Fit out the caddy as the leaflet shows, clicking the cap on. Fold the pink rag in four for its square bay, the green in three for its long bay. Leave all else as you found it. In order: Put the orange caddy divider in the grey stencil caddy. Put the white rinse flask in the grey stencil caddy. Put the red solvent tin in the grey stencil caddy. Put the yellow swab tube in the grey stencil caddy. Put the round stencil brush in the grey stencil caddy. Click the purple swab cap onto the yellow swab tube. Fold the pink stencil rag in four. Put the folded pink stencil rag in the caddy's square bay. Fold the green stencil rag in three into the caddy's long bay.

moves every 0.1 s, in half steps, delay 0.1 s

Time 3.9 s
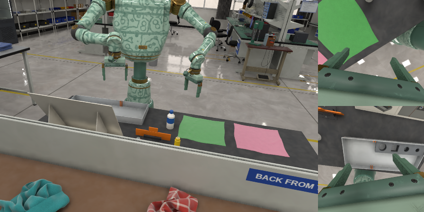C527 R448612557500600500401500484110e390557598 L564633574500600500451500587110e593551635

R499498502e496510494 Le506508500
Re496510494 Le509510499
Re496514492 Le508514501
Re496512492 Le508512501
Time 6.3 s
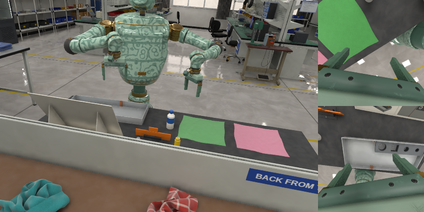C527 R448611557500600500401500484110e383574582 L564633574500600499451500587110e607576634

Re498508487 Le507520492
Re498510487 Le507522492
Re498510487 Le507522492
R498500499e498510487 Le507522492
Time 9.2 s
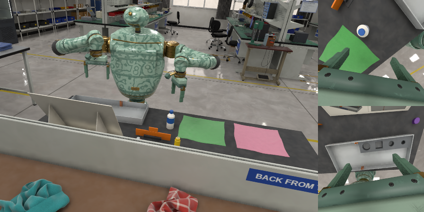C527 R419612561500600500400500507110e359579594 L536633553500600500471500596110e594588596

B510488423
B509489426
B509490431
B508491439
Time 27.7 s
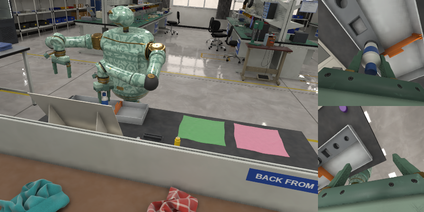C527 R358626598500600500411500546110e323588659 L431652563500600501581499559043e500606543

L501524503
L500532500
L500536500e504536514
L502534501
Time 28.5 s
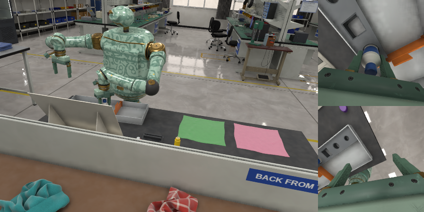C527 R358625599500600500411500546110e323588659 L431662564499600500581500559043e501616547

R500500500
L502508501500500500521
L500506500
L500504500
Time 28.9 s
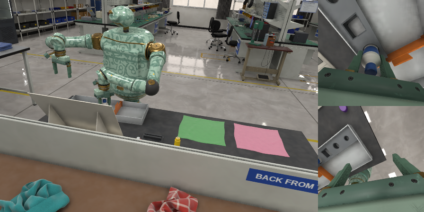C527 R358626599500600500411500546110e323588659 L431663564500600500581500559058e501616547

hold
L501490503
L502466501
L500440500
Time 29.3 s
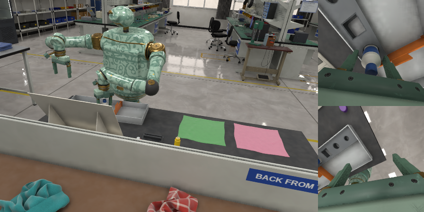C527 R358626599500600500411500546110e323588659 L431662564500600500581500559064e501616547

L501420498
L509416493500498500500
L530438464500488500500
L549466432500476500504e558474491
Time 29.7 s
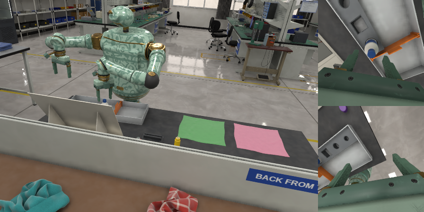C527 R357626599500600500411500546110e323588659 L432646562499600500580501560064e501603542

L562484414501470498500e573490496
L566492409501468498500e574494500
L566496409500468500500
L565498411500468500504
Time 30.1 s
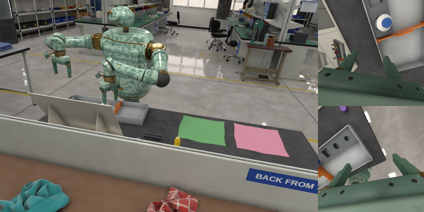C527 R358626599500600500411500546110e323588659 L445642543500600500565500576068e515600541

L566498409500468500500
L566500409498468499500
L566502409498468499500
L566502409498468499504
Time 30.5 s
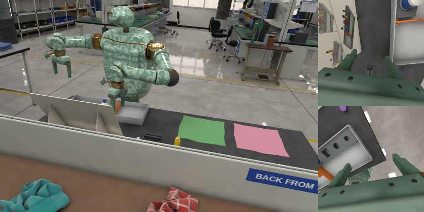C527 R358626599500600500411500546110e323588659 L459643524500600500545500589072e527598543

L566502409500468500500
L566506409500468500500
L564508408498468499500
L564508408498468499500
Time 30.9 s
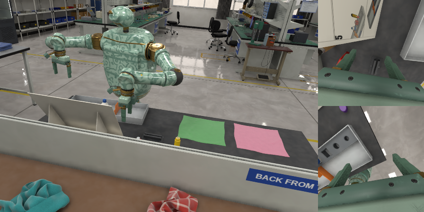C527 R358626599500600500411500546110e323588659 L475644501500600501519499598076e533597544

L566508409498468499500
L563510410498468499500
L555512422496472499500
L544512435496478499500
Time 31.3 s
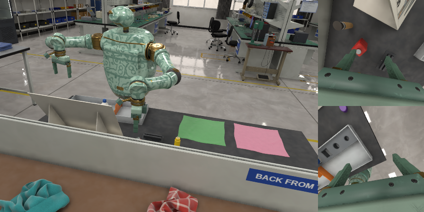C527 R358626599500600500411500546110e323588659 L488646484500600501499499600076e530597543

L526508462498488499500
L507502487498496499500
hold
hold
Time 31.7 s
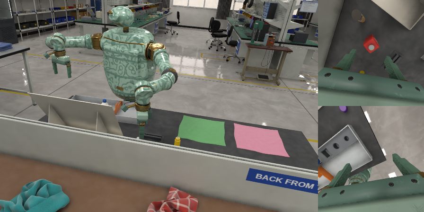C527 R358626599500600500411500546110e323588659 L492647478500600501491499600076e525596542

hold
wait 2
L497498501
hold
hold
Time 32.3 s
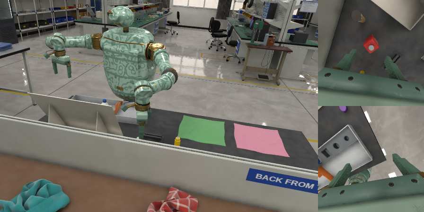C527 R358626599500600500411500546110e323588659 L492647478500600500491500600076e525596542

hold
L497504501500516500500
L496508501500532500500
L496510501500538500500
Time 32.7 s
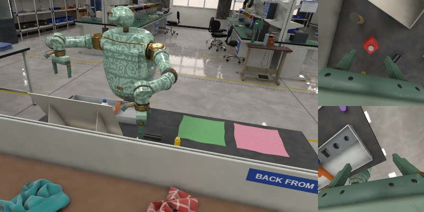C527 R358626599500600500411500546110e323588659 L491648478500600501503499600076e524597542

L496510499497538501500
L496512499497540501500
L497510501500540500500
L496510501500538500500
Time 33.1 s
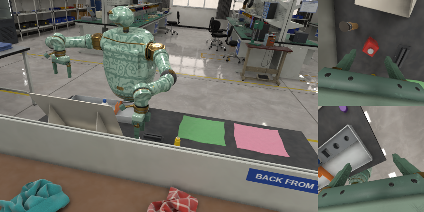C527 R358626599500600500411500546110e323588659 L491651477500600500528500596076e524598542

L496510499500538500500
L496512499498536499500
L496516501498532499500
L497536501500520500500
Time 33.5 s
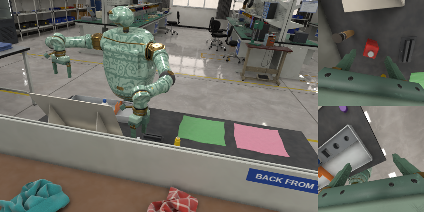C527 R358626599500600500411500546110e323588659 L490653477500600500553500585076e522600542

L500556500
L500558500
L500544500
L502522501
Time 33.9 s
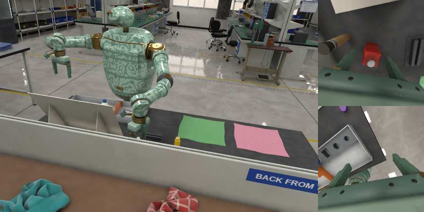C527 R358626599500600500411500546110e323588659 L489665477500600501558500581076e519605543

hold
hold
hold
L499500502500500500460
L499500502500500500460
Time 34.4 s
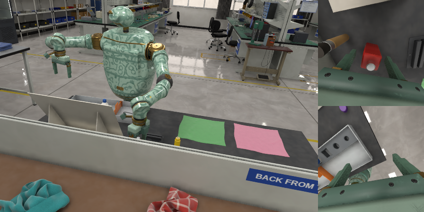C527 R358626599500600500411500546110e323588659 L490666477500600500558500581076e519605543

L500498500500500500460
L500498500500500500461
hold
hold
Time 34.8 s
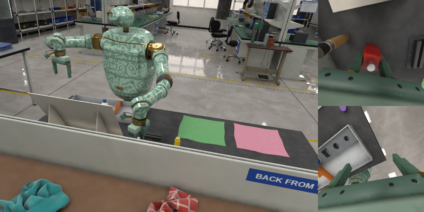C527 R358626599500600500411500546110e323588659 L489666477500600500558500581040e519605543

L499474502
L499446504500504500500
L495420509500512500500
L488406517500518500500
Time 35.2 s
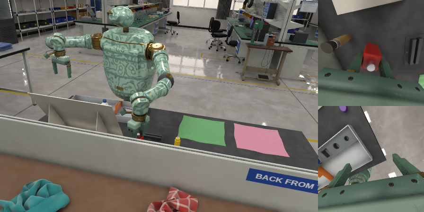C527 R358626599500600500411500546110e323588659 L489659478500600500560500580040e521604543

L477400530500520500500
L466406541502522501500
L456416552502524501500
L449424561502524501500
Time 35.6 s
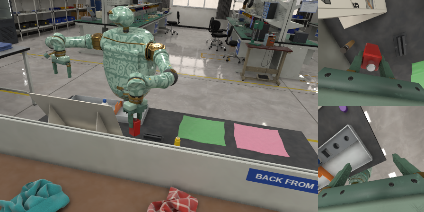C527 R358626599500600500411500546110e323588659 L482637486500600499573501568040e526596542

L445436567503522499500
L439444572503522499500
L436454575502524501500
L432462578502524501500
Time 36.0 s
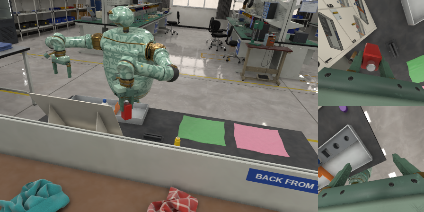C527 R358626599500600500411500546110e323588659 L471626498500600499582500557040e526591541

L432470580502522501500
L431474582502522501500
L429480583502524501500
L429486583502524501500
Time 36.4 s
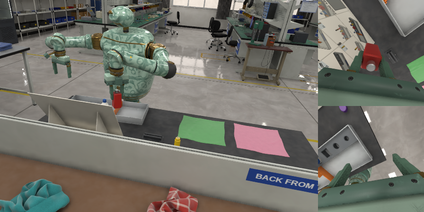C527 R358626599500600500411500546110e323588659 L456620515500600499591500542040e522586540

L428494585502522501500
L429498583500522500500
L429504583500522500500
L431510582502522501500e434508500
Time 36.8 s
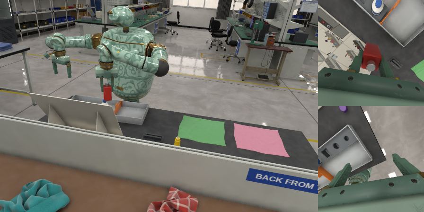C527 R358626599500600500411500546110e323588659 L439620535500600500597500524040e509583539

L432516580502522501500e433516504
L432522580500522500500e427520508
L434532579500524500500
L438540574500524500500
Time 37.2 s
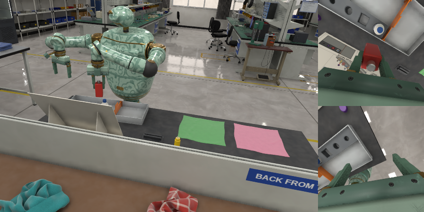C527 R358626599500600500411500546110e323588659 L426624550501600500600499510040e497586540

L446546564499520502500
L454548552499518502500
L464556542502516501500
L472562532502516501500
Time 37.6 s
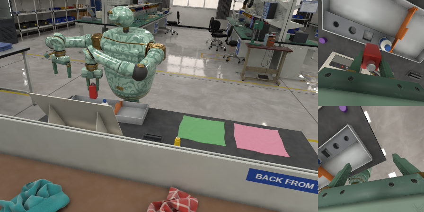C527 R358626599500600500411500546110e323588659 L415634562501600500600499494040e484594544

L481564523499514502500e484566522
L489558513499512502500
L495534507500508500500
L499510502
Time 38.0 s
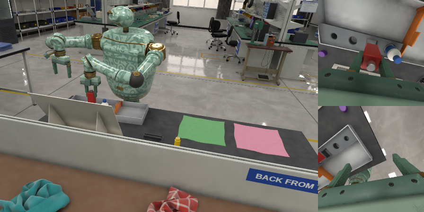C527 R358626599500600500411500546110e323588659 L411647567500600500599500485040e479606548

L502500501
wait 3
L502498501
hold
L502498501
hold
hold
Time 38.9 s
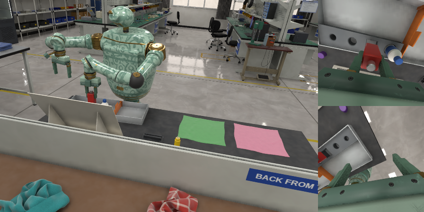C527 R358626599500600500411500546110e323588659 L411647567500600500599500484040e479607549

L503518499
L503536499
L503538499
L502530501
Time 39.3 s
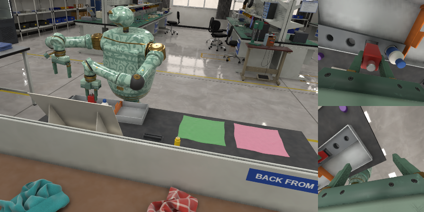C527 R358626599500600500411500546110e323588659 L411652567501600500599500484040e480610549

L502526501
L502526501
L502532501
L500536500e505534517
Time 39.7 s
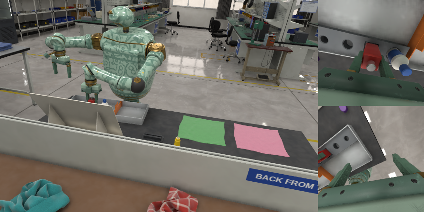C527 R358626599500600500411500546110e323588659 L412660567500600500599500484040e481617552

L500534500
L501526503
L501514503
hold
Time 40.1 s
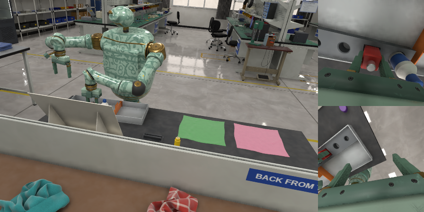C527 R358625599500600500411500546110e323588659 L412665567500600500599500484040e482621554

L500504500
hold
R500502500500496500500 L500504500499500502520
R500514500500478500500 L500502500
R500528500500458500500 L500498500
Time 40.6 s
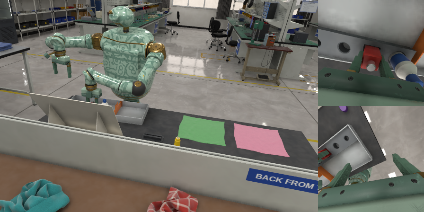C527 R358626599500600500411500545110e323588659 L412665567500600500599500484048e482622554

R502538501500446500500
R502542501498442499500e507546505 L502492501
R502540501498444499500e506546506 L502468501
R501534503500450500500e507538505 L500442500
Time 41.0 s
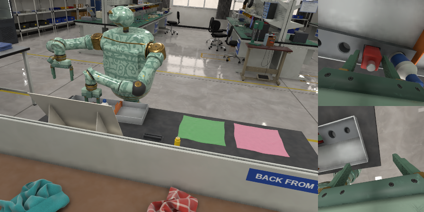C527 R358633598500600500400500510110e324595660 L412665567500600500599500484060e482621554

R501520503500470500500 L500424494500498500500
L502418484501492498500
L509426461501484498500
L517436438500476500500
